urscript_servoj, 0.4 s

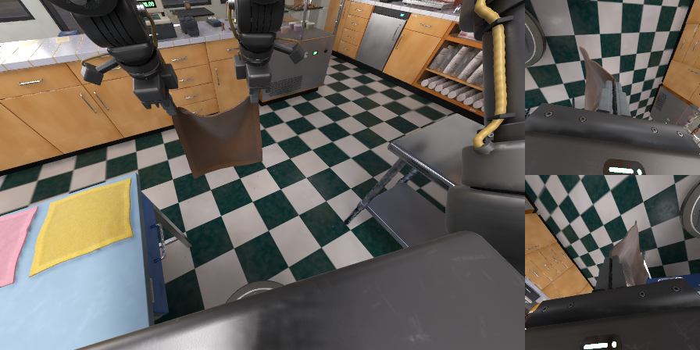R joints 134 12 -114 97 -69 18 86, 575 -111 1181, 38 -1 -93, -93 3 -38, 3. L joints 134 12 -115 98 -67 18 83, 577 106 1177, 38 -1 -93, 93 -3 38, 4. Torso joints 733. Base. Head -14 52. Camera 120 -19 1422, 60 -15 -78, -25 -97 0
servoj([2.3308, 0.2177, -1.9827, 1.7008, -1.2123, 0.3214, 1.4953]) # right
rq_move(249) # right
servoj([2.3314, 0.2165, -2.0011, 1.7052, -1.1696, 0.3204, 1.4478]) # left
rq_move(246) # left
set_torso([0.733])
set_base([0.000, 0.000, 0.0000])
set_head([-0.2505, 0.9021])

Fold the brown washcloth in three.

servoj([2.3295, 0.2171, -1.9836, 1.6980, -1.2122, 0.3220, 1.4950]) # right
rq_move(255) # right
servoj([2.3303, 0.2156, -2.0023, 1.7022, -1.1691, 0.3216, 1.4435]) # left
rq_move(255) # left
set_base([0.112, 0.000, -0.0005])
